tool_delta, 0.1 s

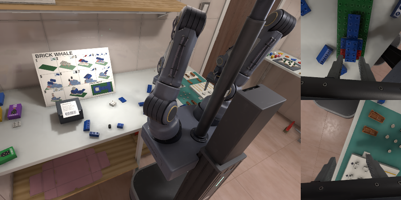R 488 629 920, 0 100 0, -81 0 59, 66. L 147 646 836, 0 100 0, 81 0 -59, 34. Base. Camera 1551, 9 63 77, 99 -13 0

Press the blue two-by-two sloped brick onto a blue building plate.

R500500500500500500500 L500500470500500500500 B500500500
